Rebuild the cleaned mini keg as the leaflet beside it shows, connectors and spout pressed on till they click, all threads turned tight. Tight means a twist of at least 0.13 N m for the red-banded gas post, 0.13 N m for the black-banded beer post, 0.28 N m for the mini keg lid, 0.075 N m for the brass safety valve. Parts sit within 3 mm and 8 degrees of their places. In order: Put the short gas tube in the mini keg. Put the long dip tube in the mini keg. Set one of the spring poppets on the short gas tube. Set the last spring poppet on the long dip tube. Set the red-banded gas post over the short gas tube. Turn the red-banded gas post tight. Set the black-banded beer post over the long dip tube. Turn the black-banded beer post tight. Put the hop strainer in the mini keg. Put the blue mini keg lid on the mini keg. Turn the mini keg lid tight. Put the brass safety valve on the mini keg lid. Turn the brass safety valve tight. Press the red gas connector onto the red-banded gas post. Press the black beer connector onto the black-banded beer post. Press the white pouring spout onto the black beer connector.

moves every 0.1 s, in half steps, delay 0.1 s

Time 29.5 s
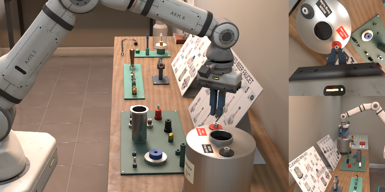C524 R550631517500600500413500550008e462544504

R500514500
R498510500
R500510500
R500510500
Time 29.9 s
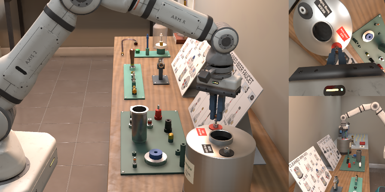C524 R550634517500600500414500550008e463544504

R500508500
R500504500
R500502500
hold
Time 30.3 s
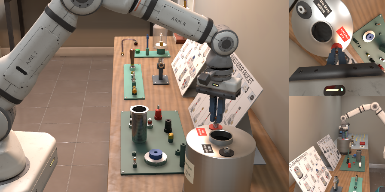C524 R550636517500600500414500550008e463545504

hold
R500500500500500500510
hold
hold
hold
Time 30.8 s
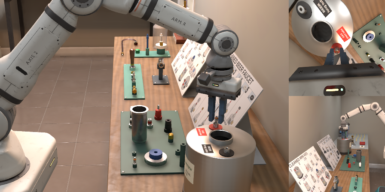C524 R550636517500600500414500550018e463545504

R498484500
R498458500
R490442502500500500509
R472444509
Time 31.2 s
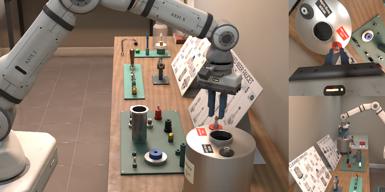C524 R550630517500600500413500550022e462544504

R445472518
R417506525
R401538530
R399556532
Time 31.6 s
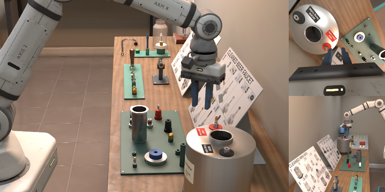C524 R536627521500600500414500550027e452537504

R401568532
R403574530
R407578530
R411582528
